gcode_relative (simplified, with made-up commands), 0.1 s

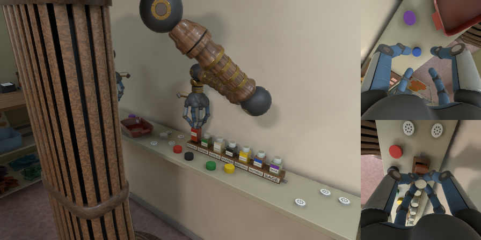R 508 -77 1001, 0 0 -100, 82 -57 0, 27, tips 0 -22 178, 23 0 179, 0 24 178, -24 0 178. L 441 560 1035, 1 0 -100, 0 -100 0, 75, tips 0 47 179, 47 0 179, 0 -47 179, -47 0 179. Base. Camera -485 -783 1531, 71 59 -39, 64 -77 1

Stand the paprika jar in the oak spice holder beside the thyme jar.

T1 G91 G1 X0.0 Y0.4 Z-4.7 A0.0 B0.0 C0.2 S12.4
